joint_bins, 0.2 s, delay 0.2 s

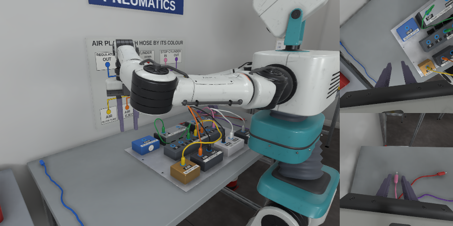R joints 82 21 -100 53 -114 102 -46, 570 -349 18, -12 -58 -80, -98 20 0, 36. L joints 105 75 -92 101 -84 102 -1, 419 421 171, 0 0 -100, -46 -89 0, 36. Torso joints 372. Base. Camera -167 799 462, 67 -66 -33, -70 -71 1

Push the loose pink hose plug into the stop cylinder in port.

128 128 128 128 128 128 128 72 128 128 128 128 128 128 128 71 128 128 128 128
